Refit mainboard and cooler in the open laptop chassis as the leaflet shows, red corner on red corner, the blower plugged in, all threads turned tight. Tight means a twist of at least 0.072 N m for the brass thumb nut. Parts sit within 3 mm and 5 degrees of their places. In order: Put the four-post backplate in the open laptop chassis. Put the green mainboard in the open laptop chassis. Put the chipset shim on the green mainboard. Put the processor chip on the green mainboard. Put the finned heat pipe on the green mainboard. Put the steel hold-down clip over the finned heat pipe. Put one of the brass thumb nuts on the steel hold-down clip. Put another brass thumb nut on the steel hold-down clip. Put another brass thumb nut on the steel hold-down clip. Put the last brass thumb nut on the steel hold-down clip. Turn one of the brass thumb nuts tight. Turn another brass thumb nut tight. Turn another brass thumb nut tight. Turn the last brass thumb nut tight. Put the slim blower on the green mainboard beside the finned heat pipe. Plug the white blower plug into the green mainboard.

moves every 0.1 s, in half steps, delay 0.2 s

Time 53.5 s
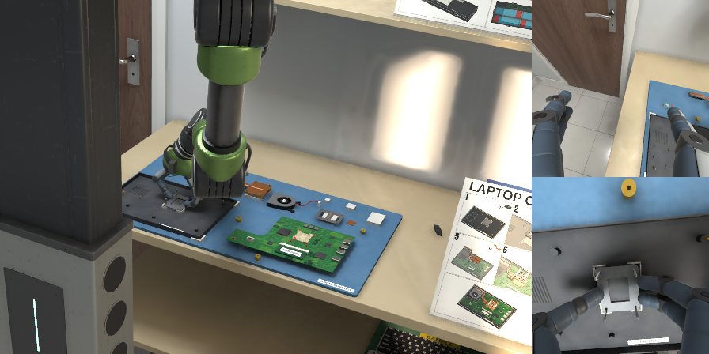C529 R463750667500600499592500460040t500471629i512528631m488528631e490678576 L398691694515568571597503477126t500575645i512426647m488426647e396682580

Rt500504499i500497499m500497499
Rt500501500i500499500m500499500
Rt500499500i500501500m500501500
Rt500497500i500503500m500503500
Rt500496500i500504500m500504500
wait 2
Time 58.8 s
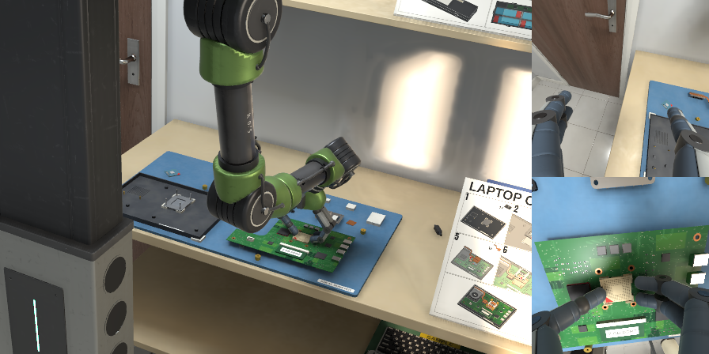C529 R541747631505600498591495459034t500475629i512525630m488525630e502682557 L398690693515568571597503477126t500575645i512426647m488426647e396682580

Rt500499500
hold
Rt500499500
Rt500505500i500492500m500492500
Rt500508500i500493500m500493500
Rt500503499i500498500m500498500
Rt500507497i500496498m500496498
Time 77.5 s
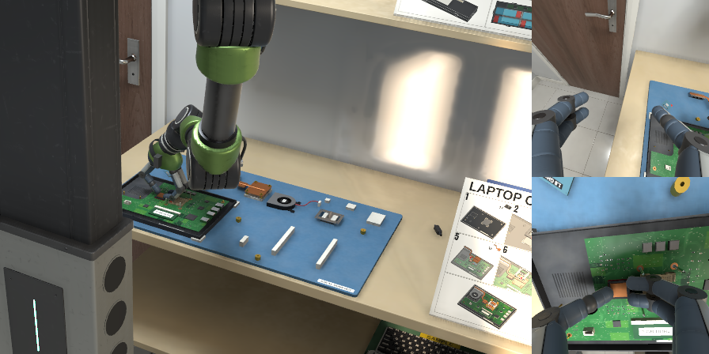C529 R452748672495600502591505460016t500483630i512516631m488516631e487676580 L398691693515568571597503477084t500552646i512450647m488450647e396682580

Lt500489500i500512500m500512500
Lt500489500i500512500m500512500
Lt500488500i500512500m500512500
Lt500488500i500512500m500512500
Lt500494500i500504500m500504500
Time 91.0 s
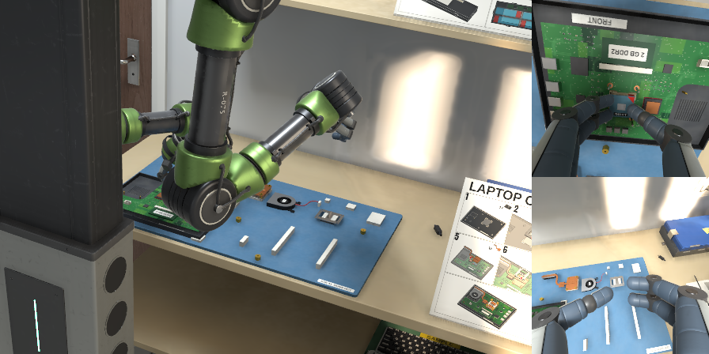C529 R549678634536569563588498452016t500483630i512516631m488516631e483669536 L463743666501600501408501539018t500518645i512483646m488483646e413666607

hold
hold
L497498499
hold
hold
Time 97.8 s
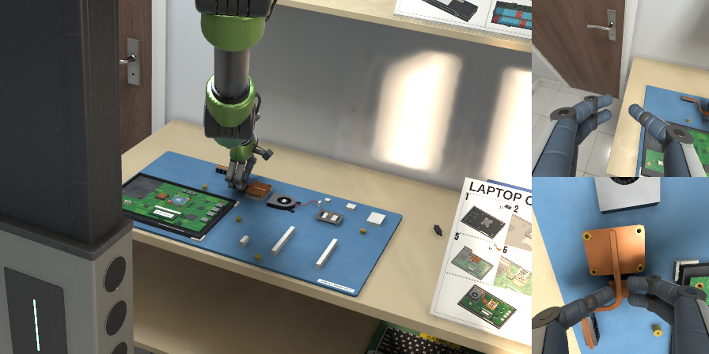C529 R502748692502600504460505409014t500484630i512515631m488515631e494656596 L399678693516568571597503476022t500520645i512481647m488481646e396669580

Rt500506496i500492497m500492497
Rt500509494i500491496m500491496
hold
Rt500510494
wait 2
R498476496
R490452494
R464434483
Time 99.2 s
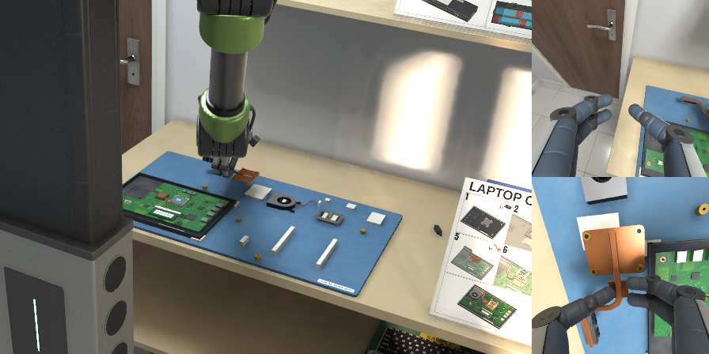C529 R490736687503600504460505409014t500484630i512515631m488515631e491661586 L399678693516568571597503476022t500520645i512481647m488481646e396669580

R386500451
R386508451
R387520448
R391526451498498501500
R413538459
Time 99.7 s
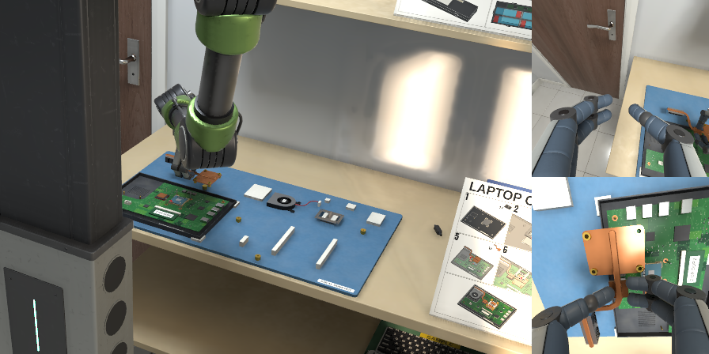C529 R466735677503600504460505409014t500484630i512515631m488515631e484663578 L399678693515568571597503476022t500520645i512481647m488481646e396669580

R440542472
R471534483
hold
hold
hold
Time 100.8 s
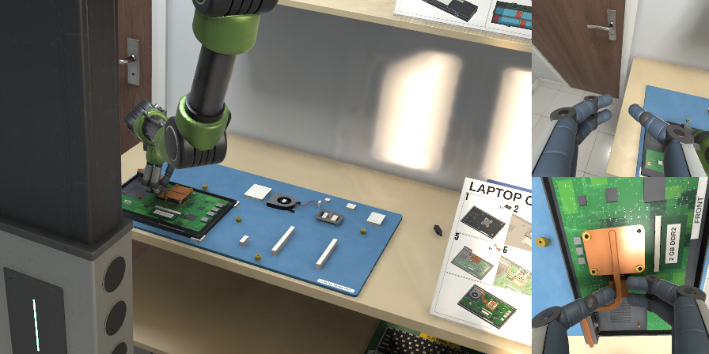C529 R451743671502600504460504408014t500484630i512515631m488515631e478663578 L398678693516568571597503476022t500520645i512481647m488481646e396669580

R503510496
R501510497
R501510497
R501510497
R502510499
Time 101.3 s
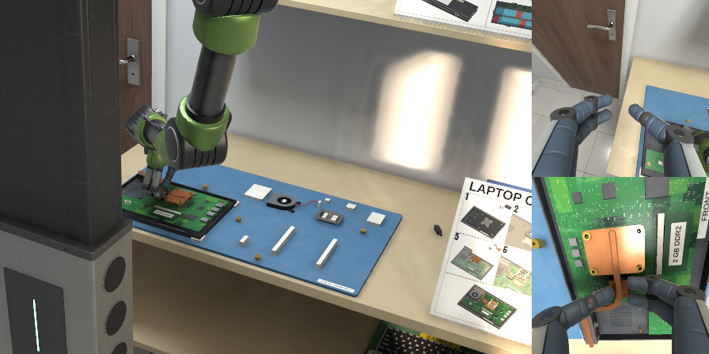C529 R451746671501600505459505409014t500484630i512515631m488515631e479663578 L399678693516568571597503476022t500520645i512481647m488481646e396669580

R502510499
R502508499
hold
hold
R501498497
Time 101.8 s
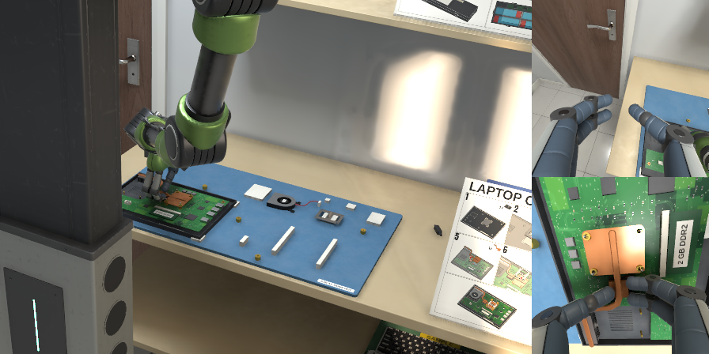C529 R451748671501600506459505409014t500484630i512515631m488515631e478663579 L398678693516568571597503476022t500520645i512481647m488481646e396669580

hold
hold
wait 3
Rt500508495i500494497m500494497
Rt500503498i500498499m500498499
R501498497t500499500i500501500m500501500
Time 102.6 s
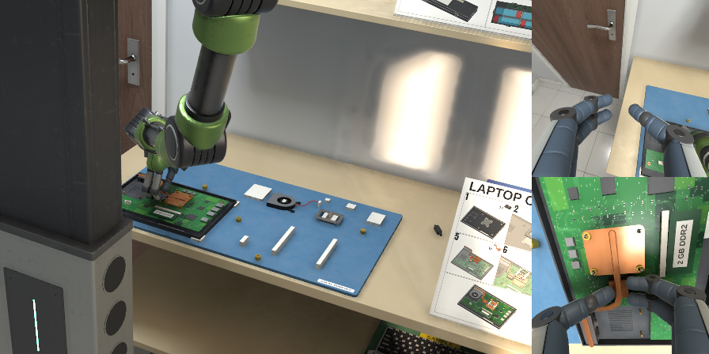C529 R451748671501600505459505409014t500484630i512515631m488515631e478663579 L398678693516568571597503476022t500520645i512481647m488481646e396669580

Rt500498500i500502500m500502500
Rt500496500i500504500m500504500
Rt500497500i500503500m500503500
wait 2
R501496497
R501482497
R501464497
R501448497
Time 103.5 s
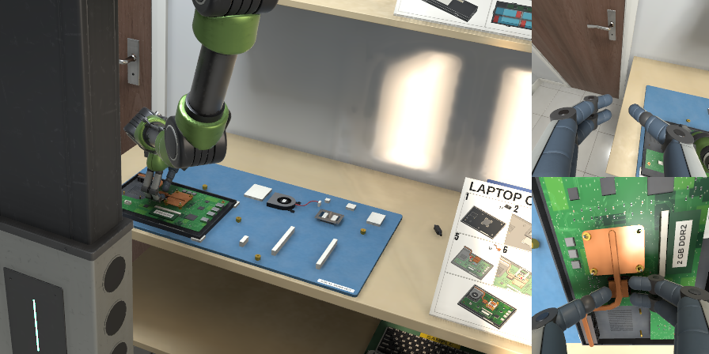C529 R451747671501600505459505409021t500481630i512519631m488519631e478663578 L398678693516568571597503476022t500520645i512481647m488481646e396669580

R502440495
R501440497
R501448497i500499500
R501466497
hold
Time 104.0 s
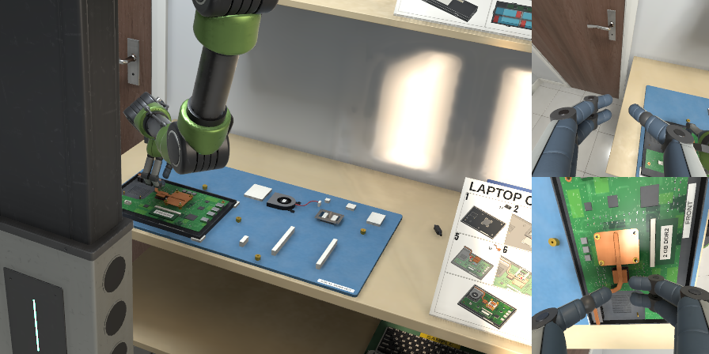C529 R451737671501600506459506409021t500481630i512519631m488519631e480664575 L398678693516568571597503476022t500520645i512481647m488481646e396669580

hold
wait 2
Rt500498502i500502502m500502502
Rt500486512i500514511m500513511
Rt500465518i500534517m500534517
Rt500453514i500544514m500543514
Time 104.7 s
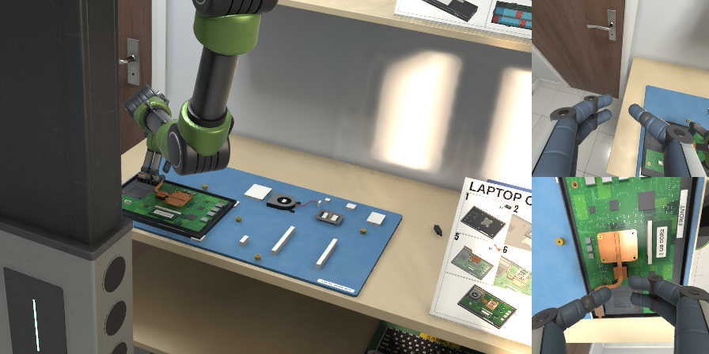C529 R451734671501600505459505409022t500480631i512519632m488520632e480664575 L398678693516568571597503476022t500520645i512481647m488481646e396669580

Rt500459505i500539506m500538506
hold
Rt500489498i500514498m500514498
Ri500507498
hold
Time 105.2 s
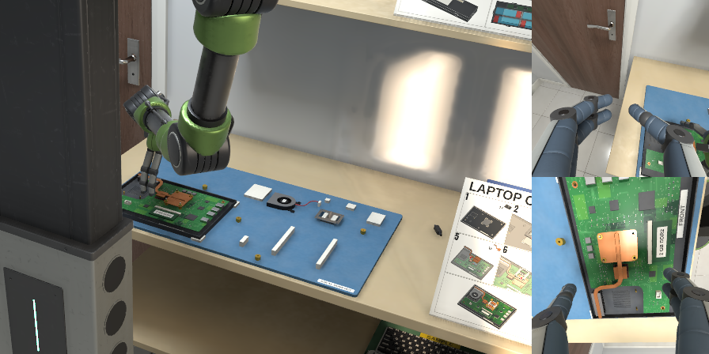C529 R451734671501600505459505409124t500427646i512568648m488568648e480664575 L398678693516568571597503476022t500520645i512481647m488481646e396669580

R507496496504508503500t500508499i500492499m500492499
R521494496511522508500t500512500i500489500m500488500
R541490492523546518500i500489499m500490499
R560484489536568526500t500510499i500489499m500490499
R575482484543586534500t500510500i500489500m500490500
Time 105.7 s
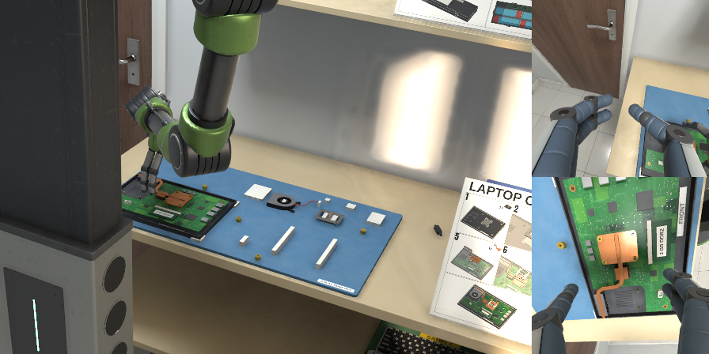C529 R453733671499600509453507412113t500434646i512564647m488564647e481665574 L398678693516568571597503476022t500520645i512481647m488481646e396669580

R582480484544598538500t500511500i500488500m500489500
R587480484543604543500t500511500i500487500m500488500
R588480488539606545500t500511500i500488500m500489500
R590482487535606550500t500511500i500488500m500488500
R593484488532604553500t500511500i500489500m500488500
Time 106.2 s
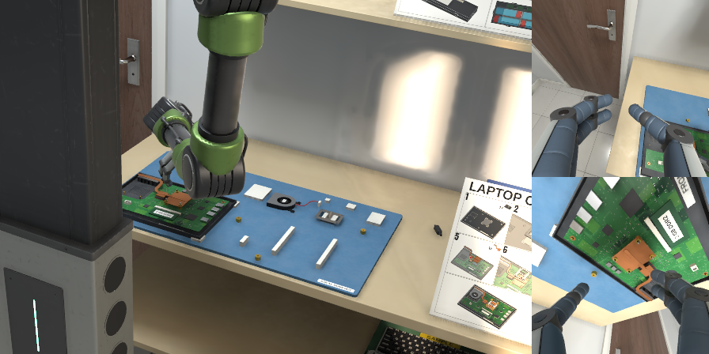C529 R469729669490590542408507463082t500449646i512547646m488549647e488669560 L399678693516568571597503476022t500520645i512481647m488481646e396669580

R595486487530604557500t500510500i500495500m500495500
R595488487526602559500t500505500i500496500m500495500
R597490488521602561500t500501500i500499500m500499500
R597492488518602565500t500504499i500495500m500495500
R598492489516602566500t500502500i500499500m500498500
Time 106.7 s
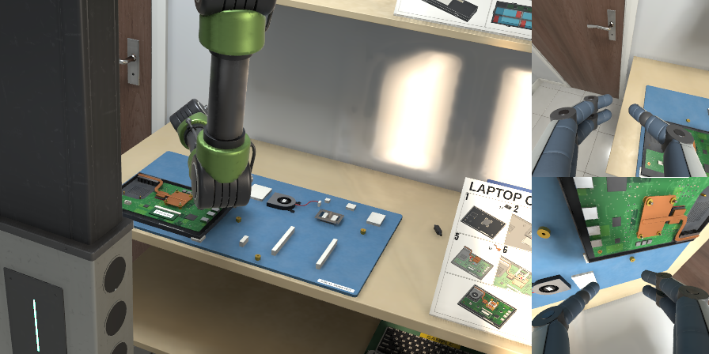C529 R488726667498576565411469534057t500462646i512536646m488537647e492670553 L399678693516568571597503476022t500520645i512481647m488481646e396669580

R597496488512600566500t500506499i500496499m500496499
R598498489510600567500t500501500i500501500m500499500
R598502489506600567500t500499500i500501500
R597506492503600566500m500501500
R597508492498600566500
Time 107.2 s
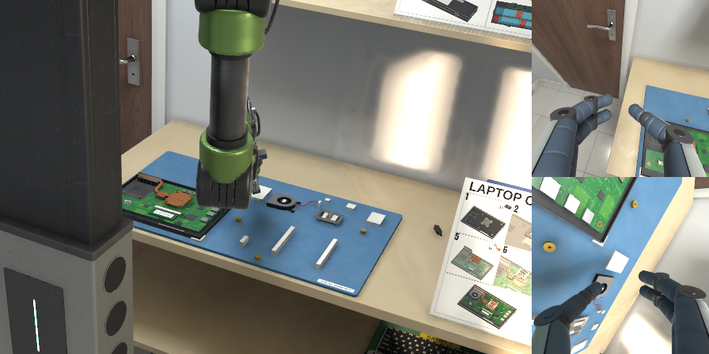C529 R509725665514571569479434572050t500466645i512533646m488534646e494670553 L399678693516568571597503476022t500520645i512481647m488481646e396669580

R596512493496602565500
R596514493491602565500
R593518492488604563500
R593520492484604560500
R591524493479604556500
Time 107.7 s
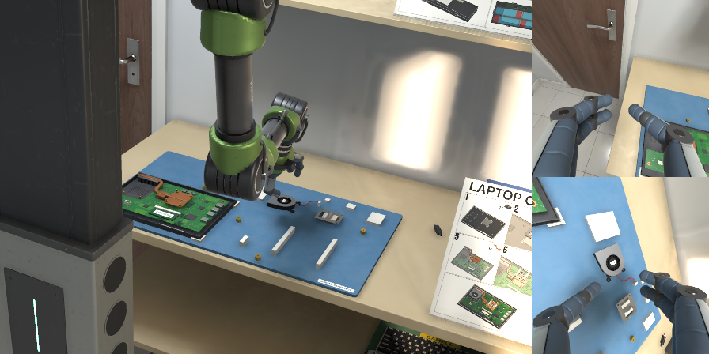C529 R530728663523582552562446557053t500464645i512534646m488535646e499668561 L399678693516568571597503476022t500520645i512481647m488481646e396669580

R589526494473604552500
R586528496468604551500
R583530495464600548500
R571528494465588541500
R556522495471568531500
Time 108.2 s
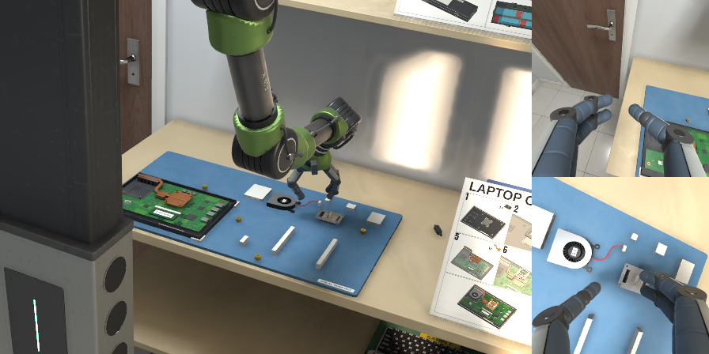C529 R549734661515597520599485497053t500464645i512534646m488535646e512663576 L399678693516568571597503476022t500520645i512481647m488481646e396669580

R536514495482546521500
R518506495489524510500
hold
hold
hold
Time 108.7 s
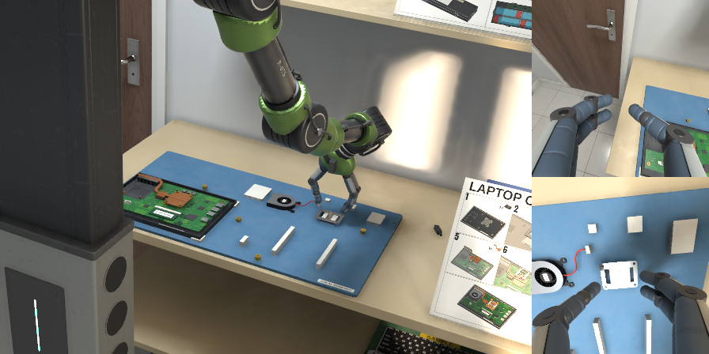C529 R558739660500600500591500459053t500464645i512534646m488535646e525654587 L399678693515568571597503476022t500520645i512481647m488481646e396669580

hold
R500498500
hold
R499506498
R497522499
R497536499
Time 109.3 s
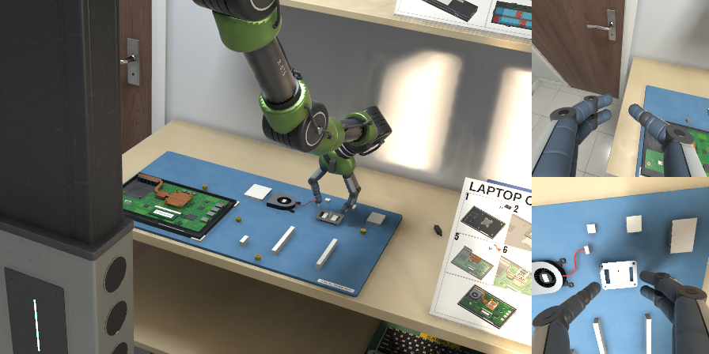C529 R558739660500600500591500459053t500464645i512534646m488535646e525654588 L399678693515568571597503476022t500520645i512481647m488481646e396669580

R497538499
R497530499
hold
hold
hold
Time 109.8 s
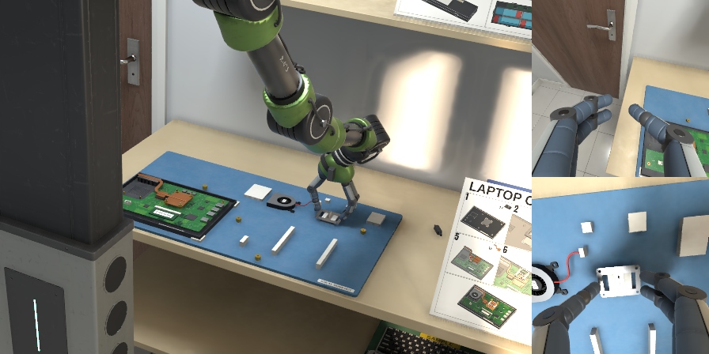C529 R558745661500600500591500459053t500464645i512534646m488535646e528651591 L399678693515568571597503476022t500520645i512481647m488481646e396669580

hold
hold
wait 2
R497498499
hold
hold
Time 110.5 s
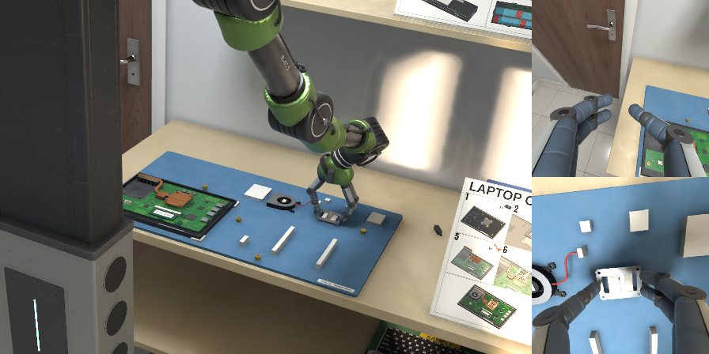C529 R558746661500600500591500459053t500464645i512534646m488535646e528651591 L399678693515568571597503476022t500520645i512481647m488481646e396669580

Rt500505500i500495500m500495500
hold
Rt500505500m500495500
Rt500505500i500500501m500495500
Rt500501500i500499500m500499500
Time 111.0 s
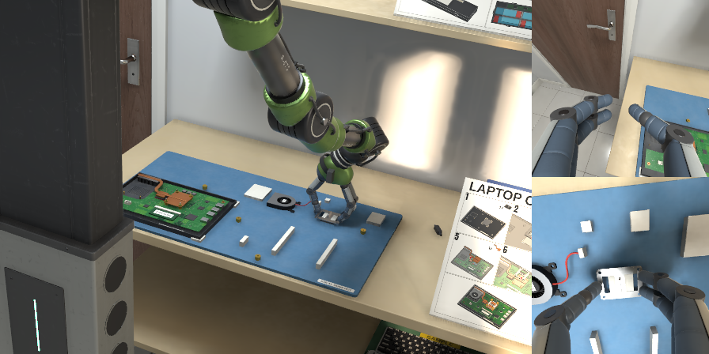C529 R558746661500600500591500459048t500467646i512532646m488532646e528651591 L399678693515568571597503476022t500520645i512481647m488481646e396669580

Rt500504499i500497499m500497499
Rt500505499i500496499m500496499
hold
R495486498502498499500
R486464498505494497500
R461448498515482490500
R428442497527468482500
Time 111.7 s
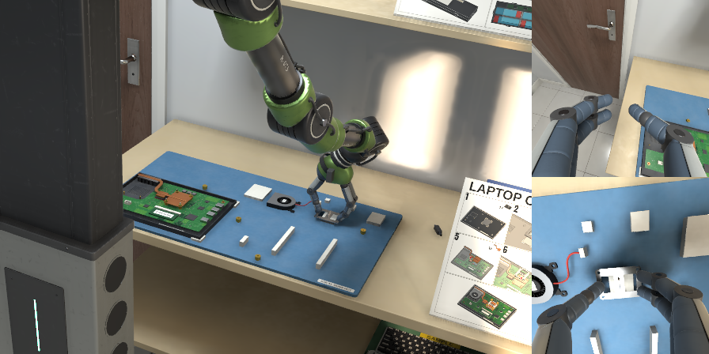C529 R558745661501600500592500460044t500469645i512530646m488530646e528651591 L399678693515568571597503476022t500520645i512481647m488481646e396669580

R397446497534454475500
R371450499538442473500
R356456501536434474500
R348464503531430477500
R346472503524428481500
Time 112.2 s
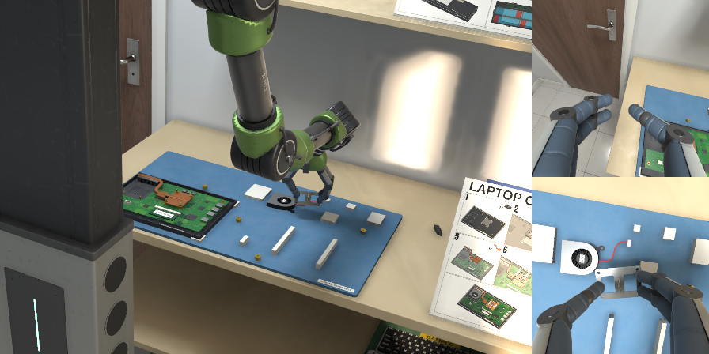C529 R540734662512597522599491486044t500469645i512530646m488530646e511664574 L399678693515568571597503476022t500520645i512481647m488481646e396669580

R345482506514428484500
R347492505507428487500
R346502508495428491500
R346510508486428491500
R347518510476430492500
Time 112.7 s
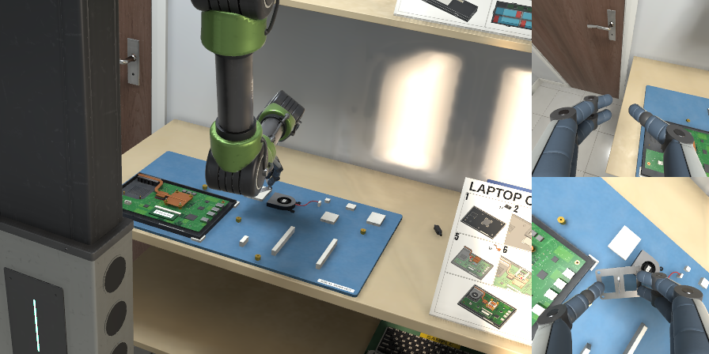C529 R508729664508591540591477535044t500469645i512530646m488530646e499668564 L399678693515568571597503476022t500520645i512481647m488481646e396669580

R350526511467430493500
R360530512459434490500
R369532512453438488500
R390530510458450488500
R414526504464460492500
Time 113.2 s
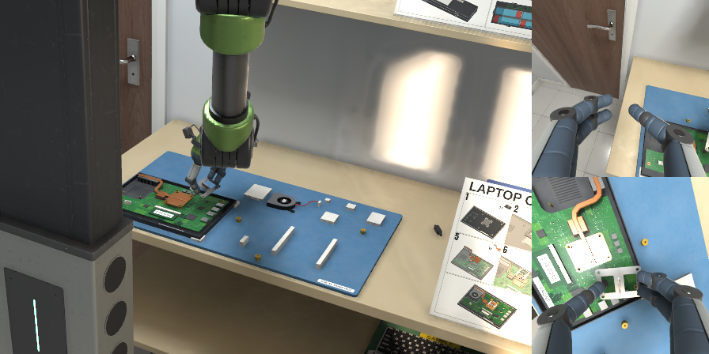C529 R476735666497598521560485579044t500470645i512530646m488530646e493663580 L399678693515568571597503476022t500520645i512481647m488481646e396669580

R449518497477476494500
R477508494487488498500
R495502494
hold
hold
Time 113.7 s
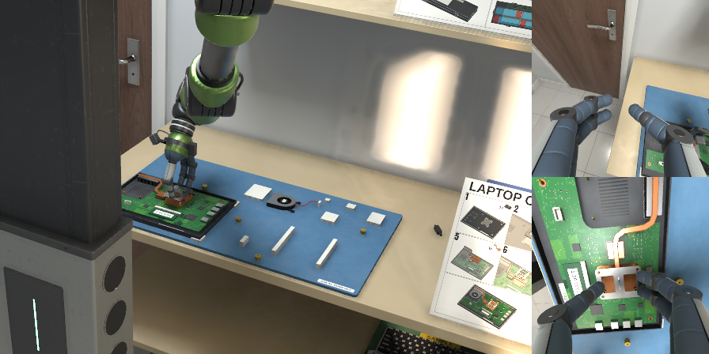C529 R462739667500600501540499592043t500470645i512530646m488530646e483648605 L398678693516568571597503476022t500520645i512481647m488481646e396669580

R501498497
hold
hold
R501502497
R503506496499502498500
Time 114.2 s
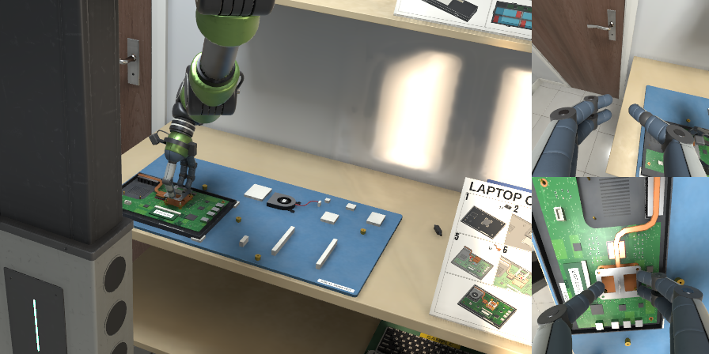C529 R462739667500600500540500592044t500470645i512530646m488530646e483648606 L398678693516568571597503476022t500520645i512481647m488481646e396669580

R504508495
R503508496
R501510497
R501510497
R501510497
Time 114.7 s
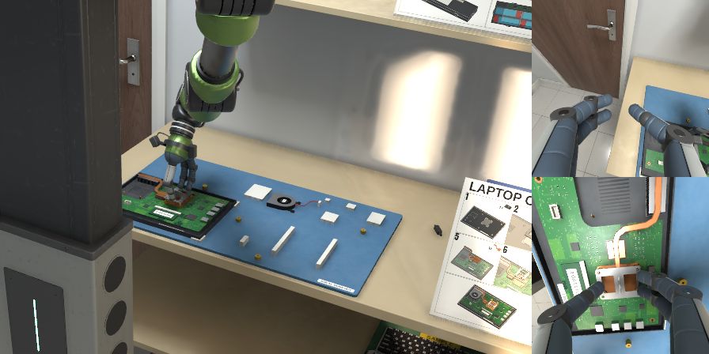C529 R462741667501600500541500591044t500470645i512530646m488530646e483647607 L399678693516568571597503476022t500520645i512481647m488481646e396669580

R501510497
hold
R501498497
hold
hold
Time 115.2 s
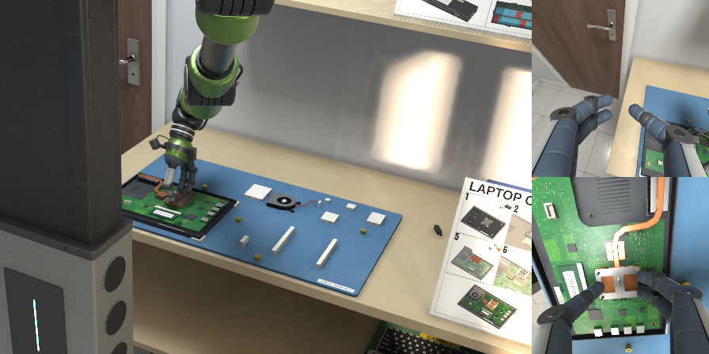C529 R462743667501600500541500591044t500469645i512530646m488530646e482644609 L398678693516568571597503476022t500520645i512481647m488481646e396669580

hold
hold
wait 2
Lt500506502i500495502m500494502
Lt500522505i500479505m500478505
Lt500537504i500462503m500459503
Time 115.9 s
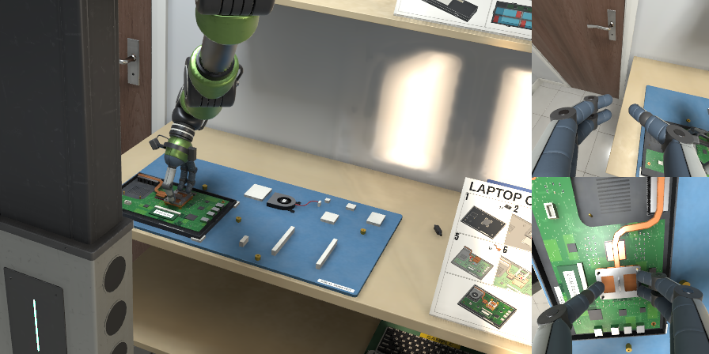C529 R462743667501600500541500591044t500469645i512530646m488530646e482645609 L398678693516568571597503476022t500520645i512481647m488481646e396669580

Lt500544499i500458499m500455499
Lt500532496i500463495m500467496
Lt500522495m500480495
Lm500491497
hold
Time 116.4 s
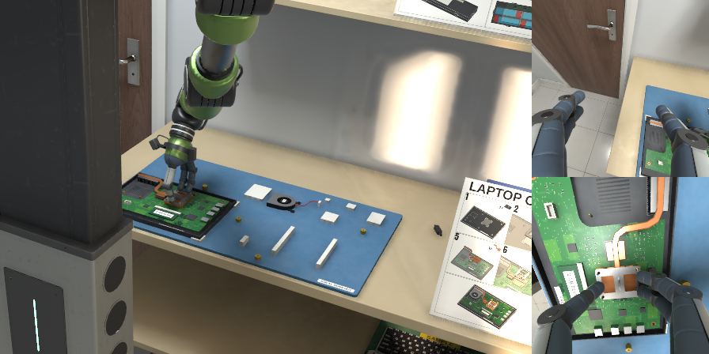C529 R462743667501600500541500591044t500469645i512530646m488530646e482645609 L398678693516568571597503476111t500565648i512437649m488435649e396669580

Lt500499500i500502500m500502500
Rt500503499i500498500m500498500 Lt500488500i500511500m500511500
Rt500499500i500501500m500501500 Li500512500m500512500
Rt500496500i500504500m500504500 Lt500489499i500511499m500511499
Rt500495500 Lt500490499i500510499m500511499
